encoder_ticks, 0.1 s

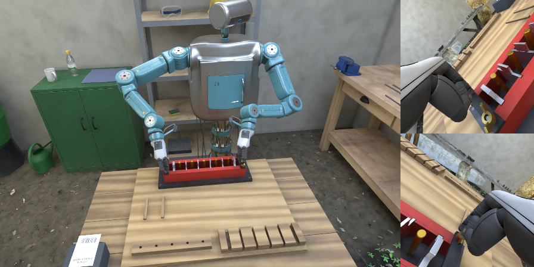R joints 71 66 -92 101 34 -34 70, 539 -325 961, 17 14 -97, 99 -2 17, 0, tips 21 44 80, 18 45 123, 6 43 75. L joints 46 19 -63 103 11 -72 51, 502 10 962, 17 -6 -98, -94 30 -18, 0, tips 21 -44 80, 16 -54 126, 6 -43 74. Torso joints 395. Base. Camera 1386 -223 1716, -83 5 -56, 8 100 -3
2853,2795,1003,3198,2430,1665,2839,0,21,44,80,18,45,123,6,43,75,2568,2263,1332,3221,2170,1224,2625,0,21,-44,80,16,-54,126,6,-43,74,395,0,0,2048

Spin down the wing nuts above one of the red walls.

2855,2820,998,3189,2452,1693,2811,0,21,44,80,17,50,125,6,43,75,2564,2297,1345,3233,2188,1236,2612,0,21,-44,80,17,-49,124,6,-43,74,395,0,0,2048
